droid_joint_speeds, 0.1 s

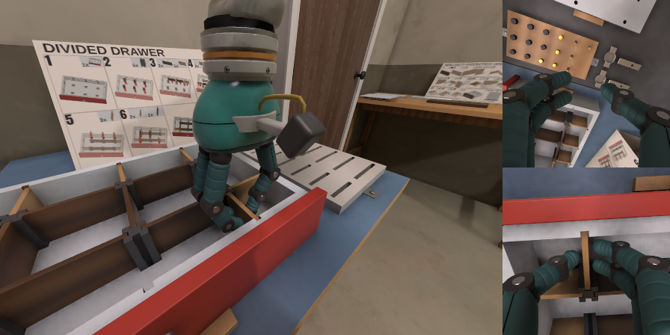R joints 102 58 -96 129 88 -67 -6, 328 -115 36, -1 3 -100, -15 99 3, 13, tips 0 -16 145, 12 15 146, -12 14 146. L joints 107 97 -80 110 -69 95 61, 393 366 234, 0 -1 -100, 91 41 0, 31, tips 0 25 145, 12 -23 147, -12 -23 147. Torso joints 472. Base. Head -30 30. Camera 186 -46 188, 75 -44 -50, -50 -86 0

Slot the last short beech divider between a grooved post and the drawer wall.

[0.17, 0.11, 0.13, 0.06, 0.27, -0.11, -0.07, 0.89, 0.000, 0.000, 0.000, 0.000, 0.000, 0.000, 0.000, 0.000, 0.000, 0.00, 0.00, 0.00, 0.00, 0.00, 0.00, 0.00, 0.75, 0.000, 0.000, 0.000, 0.000, 0.000, 0.000, 0.000, 0.000, 0.000, 0.000, 0.000, 0.000, 0.00, 0.00, 0.00]
